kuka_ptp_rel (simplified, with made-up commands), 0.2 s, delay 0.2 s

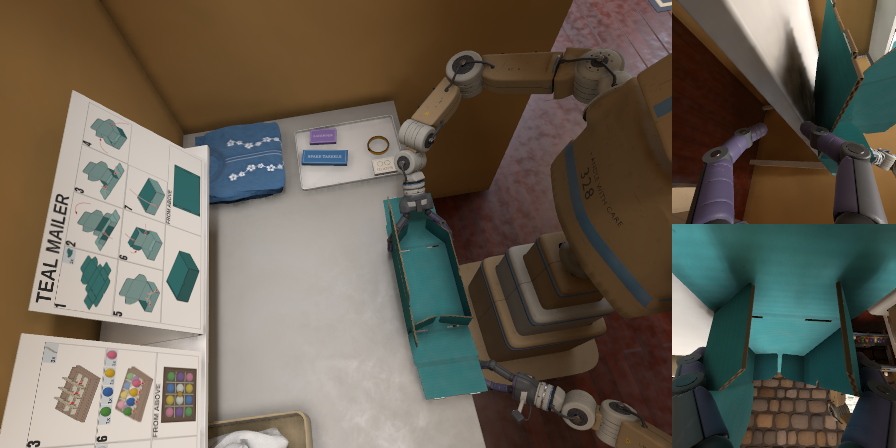R joints 72 37 -94 80 -38 25 -45, 434 -102 847, 0 77 -64, -100 0 0, 126, tips 0 -87 137, 0 83 140. L joints 25 59 -97 103 43 0 -147, 370 239 785, 78 -54 -33, 12 -39 92, 38, tips 0 27 146, 0 -28 147. Torso joints 491. Base. Camera 648 360 1942, 1 -46 -89, -99 14 -9

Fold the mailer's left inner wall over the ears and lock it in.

R: PTP_REL {A1 0.00, A2 0.03, A3 0.01, A4 0.06, A5 0.00, A6 -0.04, A7 0.01}
L: PTP_REL {A1 9.33, A2 3.81, A3 1.85, A4 5.69, A5 -16.22, A6 -2.53, A7 4.20}
L: GRIP(37.4)
